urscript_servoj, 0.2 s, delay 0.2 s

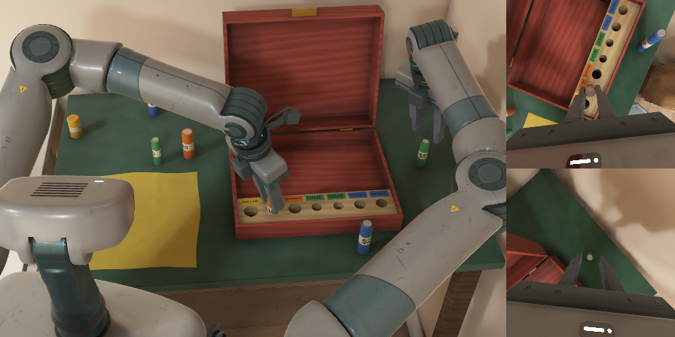R joints 108 40 -100 65 89 -88 56, 781 -418 104, 22 -14 -97, -52 -85 0, 42. L joints 114 4 -101 101 100 -68 54, 541 -139 67, 20 -17 -97, -65 -76 0, 24. Torso joints 455. Base. Camera -362 -330 1044, 70 18 -70, 24 -97 0
servoj([1.8838, 0.7013, -1.7536, 1.1428, 1.5566, -1.5398, 0.9687]) # right
rq_move(171) # right
servoj([1.9967, 0.0720, -1.7676, 1.7559, 1.7462, -1.1846, 0.9510]) # left
rq_move(207) # left
set_torso([0.455])
set_base([0.000, 0.000, 0.0000])

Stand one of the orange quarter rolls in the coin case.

servoj([1.8657, 0.7054, -1.7546, 1.1511, 1.5487, -1.5227, 0.9758]) # right
servoj([1.9946, 0.0713, -1.7677, 1.7520, 1.7469, -1.1861, 0.9473]) # left
rq_move(183) # left
